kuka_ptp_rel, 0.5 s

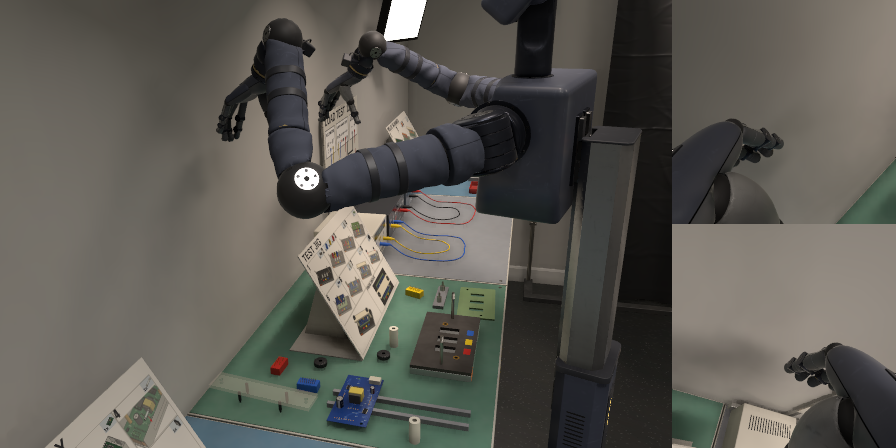R joints 87 33 -61 95 -122 96 -129, 615 -144 508, 0 0 -100, 100 0 0, 96, tips 15 -12 123, 21 106 124, 4 106 125, -13 107 122, -28 104 102. L joints 75 51 -31 107 64 -110 35, 532 309 562, 0 0 -100, -100 0 0, 96, tips 15 12 123, 21 -106 124, 4 -106 125, -13 -107 122, -28 -104 102. Torso joints 930. Base. Camera -266 1216 822, 52 -78 -36, -84 -54 -5

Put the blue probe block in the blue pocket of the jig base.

R: PTP_REL {A1 -0.04, A2 -0.60, A3 -0.36, A4 -1.42, A5 -0.26, A6 -0.53, A7 -0.65}
L: PTP_REL {A1 -0.10, A2 -0.51, A3 -0.53, A4 -1.42, A5 -0.69, A6 0.76, A7 -0.77}
SET_base({forward 5.3, left 0.1, turn_left 1.07})
